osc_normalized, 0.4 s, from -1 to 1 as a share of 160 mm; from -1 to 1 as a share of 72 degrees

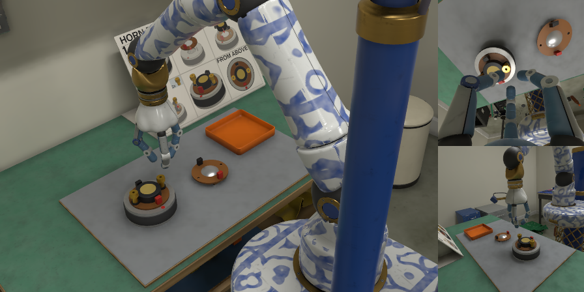R 512 46 137, -1 0 -100, -81 -59 1, 26, tips 0 -21 146, 18 10 146, -18 10 146. Base. Camera -289 537 834, 63 -51 -59, -66 -75 -5

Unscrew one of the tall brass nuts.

[0.033, 0.040, -0.074, -0.001, 0.005, -0.031, 0.63, 0.000, 0.000, 0.000, 0.000, 0.000, 0.000, 0.000, 0.000, 0.000, 0.000, 0.000, 0.000]
